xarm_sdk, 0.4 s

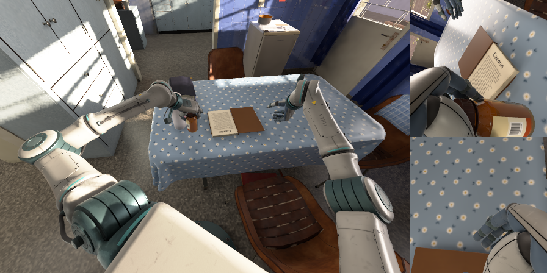R 752 0 902, 28 72 -64, 32 -70 -64, 46, tips 15 17 122, 21 78 123, 4 78 123, -12 79 119, -28 80 107. L 511 339 892, 26 24 -93, -67 75 1, 49, tips 17 -15 122, 22 -80 123, 4 -79 123, -12 -73 120, -28 -75 108. Camera 116 38 1366, 54 30 -79, 49 -87 0
right.set_servo_cartesian([751.7, -0.2, 902.1, -134.9, -25.1, 1.4])
right.set_gripper_position(423)
right.move_thumb(15.0, 16.8, 122.0)
right.move_index(21.2, 78.2, 122.7)
right.move_middle(4.0, 77.9, 122.7)
right.move_ring(-12.4, 78.7, 119.4)
right.move_little(-27.7, 79.9, 106.8)
left.set_servo_cartesian([510.8, 339.1, 891.9, 179.5, 20.9, -138.3])
left.set_gripper_position(451)
left.move_thumb(16.6, -15.3, 122.3)
left.move_index(22.0, -80.0, 123.0)
left.move_middle(4.4, -79.5, 123.4)
left.move_ring(-12.5, -72.5, 119.6)
left.move_little(-27.5, -74.6, 107.7)

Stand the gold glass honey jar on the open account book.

right.set_servo_cartesian([750.8, -0.7, 902.2, -134.8, -25.1, 1.4])
right.set_gripper_position(420)
right.move_thumb(15.2, 16.7, 122.0)
right.move_index(21.2, 78.1, 122.7)
right.move_middle(4.1, 77.8, 122.7)
right.move_ring(-12.4, 78.5, 119.4)
right.move_little(-27.7, 80.0, 107.2)
left.set_servo_cartesian([588.4, 288.6, 903.3, 179.7, 21.1, -128.2])
left.set_gripper_position(315)
left.move_thumb(19.0, -51.8, 109.2)
left.move_index(20.7, -56.8, 119.3)
left.move_middle(4.8, -62.2, 119.1)
left.move_ring(-12.5, -72.4, 119.6)
left.move_little(-27.6, -74.6, 107.8)
